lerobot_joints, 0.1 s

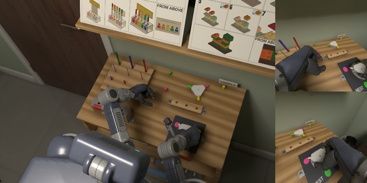R joints 43 -5 -79 108 -41 -76 98, 448 -61 54, 43 34 -83, 60 -80 -1, 38, tips 16 10 124, 15 82 126, 7 44 70, -10 40 63, -21 40 57. L joints -47 35 75 103 11 -92 -17, 506 126 113, 0 -57 -82, -100 0 0, 9, tips 15 -30 124, 15 -64 126, 6 -43 74, -10 -41 66, -21 -39 59. Torso joints 610. Base. Camera -105 -265 1445, 41 30 -86, 38 -91 -14
{"right_j1.pos": 43.5, "right_j2.pos": -4.8, "right_j3.pos": -79.3, "right_j4.pos": 108.5, "right_j5.pos": -41.1, "right_j6.pos": -75.9, "right_j7.pos": 98.0, "right_grip.pos": 39, "right_thumb_x.pos": 15.5, "right_thumb_y.pos": 10.5, "right_thumb_z.pos": 124.5, "right_index_x.pos": 15.2, "right_index_y.pos": 82.5, "right_index_z.pos": 125.7, "right_middle_x.pos": 6.7, "right_middle_y.pos": 43.6, "right_middle_z.pos": 69.9, "right_ring_x.pos": -10.1, "right_ring_y.pos": 40.5, "right_ring_z.pos": 62.8, "right_little_x.pos": -21.4, "right_little_y.pos": 39.7, "right_little_z.pos": 56.6, "left_j1.pos": -47.0, "left_j2.pos": 35.2, "left_j3.pos": 75.1, "left_j4.pos": 103.0, "left_j5.pos": 10.8, "left_j6.pos": -92.2, "left_j7.pos": -17.3, "left_grip.pos": 9, "left_thumb_x.pos": 14.7, "left_thumb_y.pos": -29.8, "left_thumb_z.pos": 124.4, "left_index_x.pos": 15.2, "left_index_y.pos": -63.6, "left_index_z.pos": 125.6, "left_middle_x.pos": 6.2, "left_middle_y.pos": -43.3, "left_middle_z.pos": 74.4, "left_ring_x.pos": -9.7, "left_ring_y.pos": -40.5, "left_ring_z.pos": 65.6, "left_little_x.pos": -21.0, "left_little_y.pos": -39.2, "left_little_z.pos": 59.4, "t1.pos": 609.7, "forward.pos": 0.0, "left.pos": 0.0, "turn_left.pos": 0.0}

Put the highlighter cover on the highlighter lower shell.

{"right_j1.pos": 43.5, "right_j2.pos": -4.8, "right_j3.pos": -79.3, "right_j4.pos": 108.5, "right_j5.pos": -41.1, "right_j6.pos": -75.8, "right_j7.pos": 98.0, "right_grip.pos": 41, "right_thumb_x.pos": 15.5, "right_thumb_y.pos": 9.0, "right_thumb_z.pos": 124.5, "right_index_x.pos": 15.2, "right_index_y.pos": 84.0, "right_index_z.pos": 125.7, "right_middle_x.pos": 6.6, "right_middle_y.pos": 43.6, "right_middle_z.pos": 69.8, "right_ring_x.pos": -10.2, "right_ring_y.pos": 40.6, "right_ring_z.pos": 63.3, "right_little_x.pos": -21.1, "right_little_y.pos": 39.7, "right_little_z.pos": 56.5, "left_j1.pos": -47.0, "left_j2.pos": 35.2, "left_j3.pos": 75.1, "left_j4.pos": 103.0, "left_j5.pos": 10.8, "left_j6.pos": -92.2, "left_j7.pos": -17.3, "left_grip.pos": 9, "left_thumb_x.pos": 14.8, "left_thumb_y.pos": -29.1, "left_thumb_z.pos": 124.4, "left_index_x.pos": 15.1, "left_index_y.pos": -63.4, "left_index_z.pos": 125.6, "left_middle_x.pos": 6.1, "left_middle_y.pos": -43.5, "left_middle_z.pos": 73.9, "left_ring_x.pos": -9.7, "left_ring_y.pos": -40.5, "left_ring_z.pos": 65.5, "left_little_x.pos": -21.6, "left_little_y.pos": -38.9, "left_little_z.pos": 59.5, "t1.pos": 609.7, "forward.pos": 0.0, "left.pos": 0.0, "turn_left.pos": 0.0}
